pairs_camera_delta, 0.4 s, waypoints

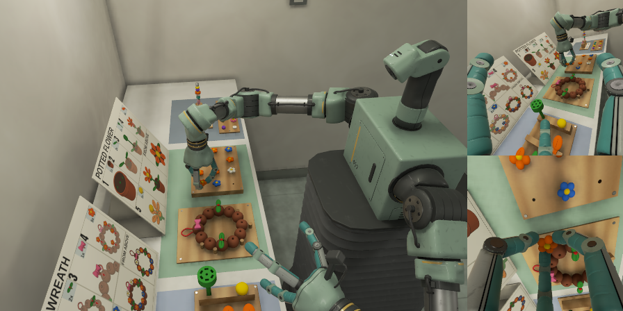R -105 84 1128, 2 77 64, 78 39 -49, 23, tips 0 -18 146, 17 10 146, -18 10 146. L 81 192 675, -59 -45 67, 77 -56 31, 142, tips 0 82 147, 71 -41 147, -71 -41 147. Base. Camera 871, -1 -77 -63

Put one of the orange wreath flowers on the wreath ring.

R: position x=+10 y=+25 z=-31 rotation rx=-0.2 ry=-14.3 rz=-11.9 grip=-15 thumb thumb_x=+0 thumb_y=+3 thumb_z=-2 index index_x=-7 index_y=-3 index_z=-3 middle middle_x=+6 middle_y=-3 middle_z=-2 | L: position x=+0 y=+0 z=+0 rotation rx=-0.1 ry=+0.0 rz=+0.0 | base forward=+0 left=+0 turn_left=+0.0
